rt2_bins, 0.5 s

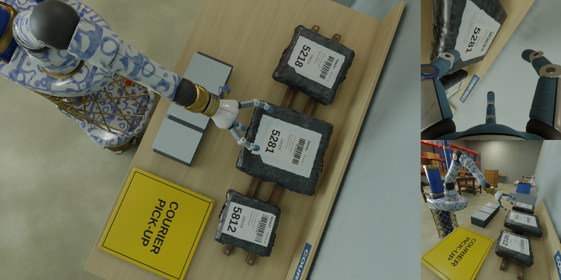R 749 -18 1034, 90 1 -45, 45 1 90, 119, tips 0 -67 146, 58 34 147, -58 34 147. Base. Camera 668 -212 1962, -3 12 -99, 93 36 1

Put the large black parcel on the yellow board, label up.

0 128 128 128 128 128 128 41 128 128 128 128 128 128 128 128 128 119 128 128
